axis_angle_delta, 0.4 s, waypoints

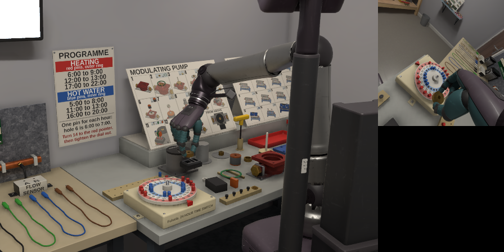R 344 248 139, 0 -1 -100, -47 88 0, 13, tips 15 27 124, 15 66 125, 7 45 63, -10 42 56, -22 42 51. Base. Camera -823 703 585, 89 -35 -28, -36 -93 1

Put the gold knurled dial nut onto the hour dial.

position: -4.8 8.0 -1.6; rotation: 0.01 0.01 1.00 20.0; gripper: 0.0; thumb: 0.1 1.6 -0.4; index: 0.2 -1.6 -0.5; middle: 0.0 -0.1 0.1; ring: 0.0 0.0 0.0; little: 0.0 0.0 0.0
